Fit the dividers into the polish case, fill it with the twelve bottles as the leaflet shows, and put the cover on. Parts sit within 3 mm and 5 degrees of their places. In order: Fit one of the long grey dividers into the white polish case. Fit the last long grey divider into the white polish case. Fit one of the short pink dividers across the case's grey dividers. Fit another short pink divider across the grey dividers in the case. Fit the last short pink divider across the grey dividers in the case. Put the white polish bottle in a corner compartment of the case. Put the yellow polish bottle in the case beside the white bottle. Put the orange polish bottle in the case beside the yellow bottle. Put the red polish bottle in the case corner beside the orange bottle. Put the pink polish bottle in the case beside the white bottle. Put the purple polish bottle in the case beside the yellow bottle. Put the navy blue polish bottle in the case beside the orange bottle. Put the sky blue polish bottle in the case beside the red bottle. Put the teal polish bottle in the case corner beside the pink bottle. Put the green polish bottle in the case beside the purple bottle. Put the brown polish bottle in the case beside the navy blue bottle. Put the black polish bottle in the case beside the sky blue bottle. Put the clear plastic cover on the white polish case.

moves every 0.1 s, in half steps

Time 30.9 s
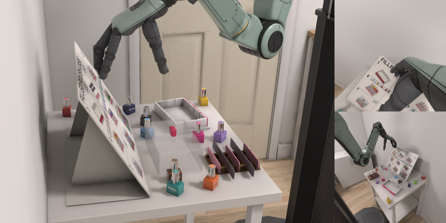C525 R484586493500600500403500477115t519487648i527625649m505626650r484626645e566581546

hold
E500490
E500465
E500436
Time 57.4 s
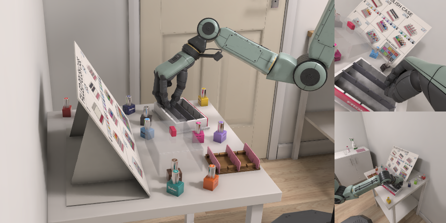C525 R507647586493600495409492460000t519546648i531565650m509565650r487552567e615618585

Ri500501500m500501500
Rt500497500i500503500m500503500
Rt500497500i500503500m500503500
Ri500503500m500503500r500499501
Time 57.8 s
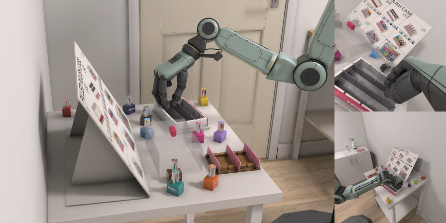C525 R506647586493600495409492460006t519543648i530568650m509568650r487552567e615618585

Rm500503500r500498506
R500496500m500502500r500497508
R500476500r500497508
R505456495r500499506
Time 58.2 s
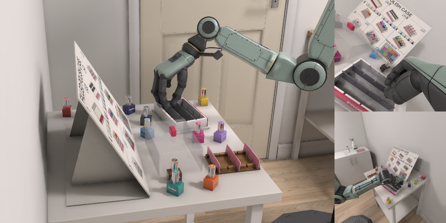C525 R506645586493600495409492459009t519542648i530569650m509570650r487549575e614618585

R521450472500502500500r500500504
R540454446500504500500
R555472425500506498500
R563488416500506498500
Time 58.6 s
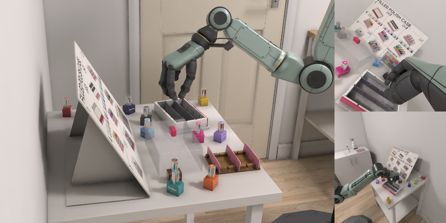C525 R514636576493600496408492462009t519542648i530569650m509570650r487549579e620620581

R564498414500506500500
R563500416500506500500
R563500416500506500500
R564500414500506500500
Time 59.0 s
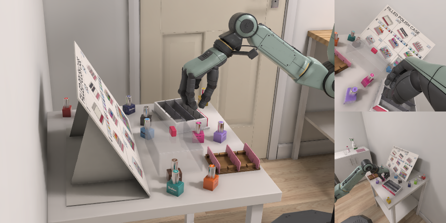C525 R529635557493600497406492467009t519542648i530569650m509570650r487549579e635622578

R563500416499506498500
R560500420499504498500
R557502423500504500500
R557502425500504500500
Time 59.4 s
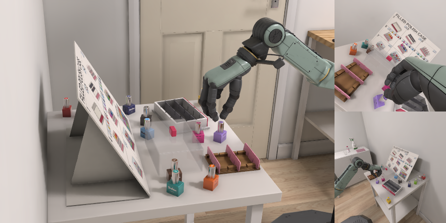C525 R542635539493600498404492471009t519542648i530569650m509570650r487549579e645622580

R555500425499504498500
R554502427499506498500
R552506430
R548516435500504500500
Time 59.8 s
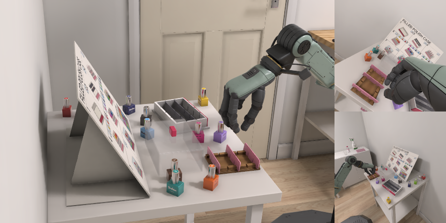C525 R555636523493600498403492475009t519542648i530569650m509570650r487549579e646621583

R539526448500504498500
R524534469499502498500
R510532486
hold
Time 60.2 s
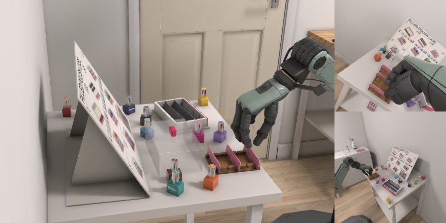C525 R560642515493600499403493477009t519542648i530569650m509570650r487549579e646621585

R500504500
hold
hold
hold
R504512501500502500500
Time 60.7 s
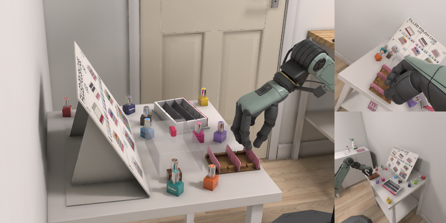C525 R560643515493600498403493477009t519542648i530569650m509570650r487549579e646621586

R506526501
R504528501
R500522500
R500514500
